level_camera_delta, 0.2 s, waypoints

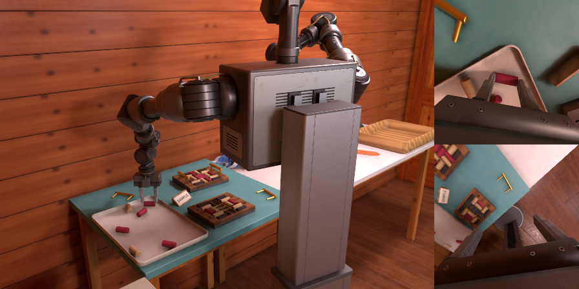R 220 414 1464, 0 100 0, 99 0 17, 110. L -302 732 1461, 0 100 0, 100 0 -3, 47. Base. Camera 766, 0 32 95, 100 1 0

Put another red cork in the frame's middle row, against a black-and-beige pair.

R500500500 L500500500500500500490 B500500500
